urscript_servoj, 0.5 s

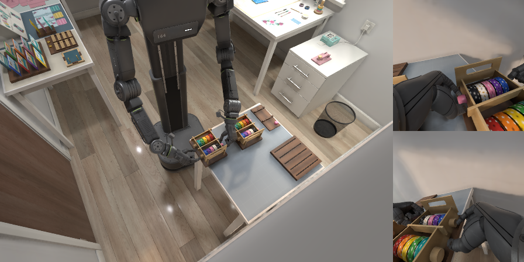R joints 14 12 -25 49 109 -41 -40, 479 -54 41, -12 86 -49, 99 14 0, 21, tips 12 16 104, 12 63 105, 6 36 62, -8 34 56, -18 33 50. L joints 1 12 -21 79 29 -28 28, 479 88 42, 9 -57 -81, -99 -16 0, 8, tips 13 -24 104, 13 -53 104, 5 -37 53, -9 -36 47, -18 -35 42. Torso joints 919. Base. Camera 903 -245 986, -49 22 -84, 39 92 1
servoj([0.2509, 0.2089, -0.4296, 0.8515, 1.9032, -0.7154, -0.7030]) # right
rq_move(187) # right
set_thumb([0.012, 0.016, 0.104]) # right
set_index([0.012, 0.063, 0.105]) # right
set_middle([0.006, 0.036, 0.062]) # right
set_ring([-0.008, 0.034, 0.056]) # right
set_little([-0.018, 0.033, 0.050]) # right
servoj([0.0116, 0.2111, -0.3643, 1.3842, 0.5033, -0.4852, 0.4868]) # left
rq_move(230) # left
set_thumb([0.013, -0.024, 0.104]) # left
set_index([0.013, -0.053, 0.104]) # left
set_middle([0.005, -0.037, 0.053]) # left
set_ring([-0.009, -0.036, 0.047]) # left
set_little([-0.018, -0.035, 0.042]) # left
set_torso([0.919])
set_base([0.000, 0.000, 0.0000])

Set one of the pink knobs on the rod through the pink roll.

servoj([0.2516, 0.2081, -0.4303, 0.8505, 1.9028, -0.7160, -0.7033]) # right
set_thumb([0.013, 0.015, 0.104]) # right
set_index([0.013, 0.063, 0.105]) # right
set_middle([0.005, 0.036, 0.062]) # right
servoj([0.0121, 0.2500, -0.3766, 1.3885, 0.5568, -0.4718, 0.4699]) # left
rq_move(221) # left
set_thumb([0.013, -0.023, 0.104]) # left
set_index([0.013, -0.055, 0.104]) # left
set_ring([-0.009, -0.035, 0.047]) # left
set_base([0.000, 0.000, -0.0002])
